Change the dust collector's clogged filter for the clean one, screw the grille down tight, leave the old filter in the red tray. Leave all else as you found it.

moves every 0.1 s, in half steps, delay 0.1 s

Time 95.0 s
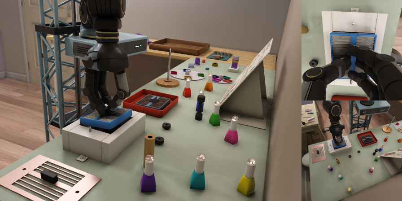C521 R474570423501600495410503543006t500487674i530498674m500517679r470502675e476409498

R500506502
R500510502
R500512502t500509496m500485494
R500514500502500500500
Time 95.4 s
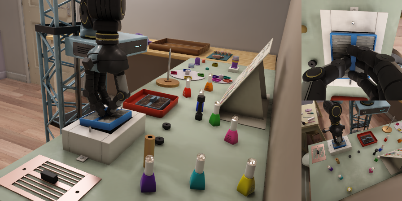C521 R474571423501600494410503543006t500487674i530498674m500517678r470502675e476410497

R500516500504500498500
R500520498504500498500
R500524498504500498500t500511496m500488496
R502530498504500500500t500513495m500490498
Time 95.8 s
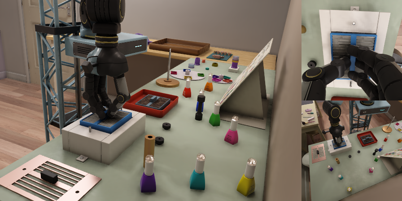C521 R474572422501600497410503543006t500486675i530498674m500516677r470502675e477411494

R502534498504500500500
R502538500
R500538500
R500536500e493516471
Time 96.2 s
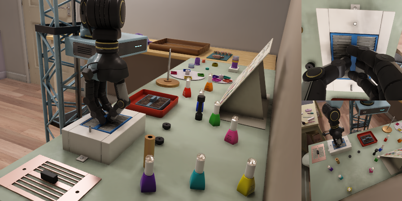C521 R474577422501600499410501543006t500487674i530498674m500517678r470502675e478414491

R500534502e493514473
R500532502e499516476
R500528500e500516480
R500524500e500512484
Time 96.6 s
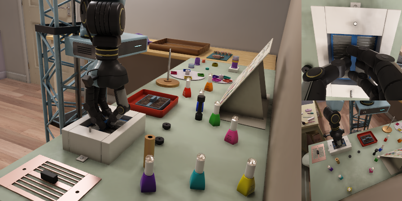C521 R474580422501600499410501543006t500487674i530498674m500517677r470502675e477415488

Re498510486
R500522502500500498500
hold
Rt500509496m500491498
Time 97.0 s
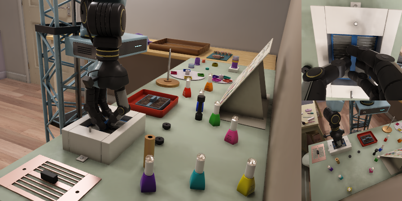C521 R474580422501600499409501542006t500487675i530498674m500517677r470502675e478416488

R500514502500500500500t500503499m500497500
R500506502502500502500t500499500m500500501
R500502502i500501500m500501500r500501500
R500498502t500499500i500502500m500501500r500502500
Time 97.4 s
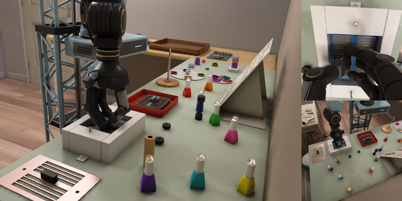C521 R474580422499600500409499542008t500486675i530498674m500518678r470502675e479416489

Rt500499500m500501500
R500496502t500497500i500504501m500503500r500504501
Rt500492500i500513502m500507500r500511501
R500492500t500490500i500518502m500508500r500515502
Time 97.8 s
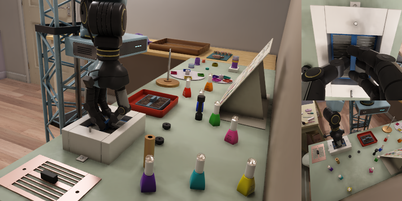C521 R474579422500600500409500542013t500484675i530500674m500520678r470505675e478415489

R500478500500496500500t500493500i500522502m500505500r500513502
R498460498500488500500t500499501i500521503m500500501r500507502
R490444483500470500500t500501501i500508502m500498500r500504501
R479440461500454500500i500500501
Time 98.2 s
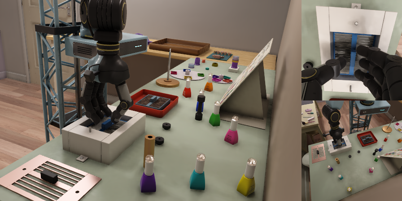C521 R474573422500600500407500536025t500477675i530523677m500525678r470519678e476412493

R466452433500440502500m500498499
R456470414500434502500m500497500
R449488403502432502500m500497500
R448496399500432502500
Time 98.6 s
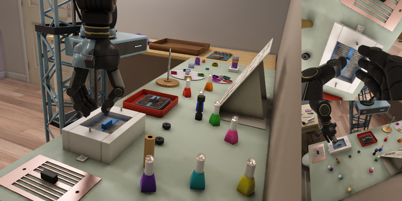C521 R466564407499600500400499492022t500477676i530521678m500523678r470520678e467414487

R450502399498430500500
R450506401498430500500m500499500
R449520405498432502500
R456538414498432502500
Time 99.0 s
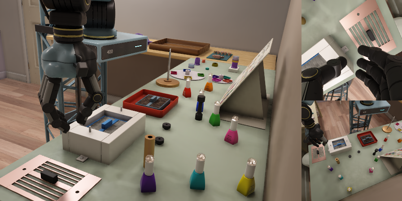C521 R455565385498600499418498443020t500478676i530521678m500521678r470520678e458423473

R469560438498436500500e449554437
R481576461498444500500
R492570485498460500500
R500552496498474500500
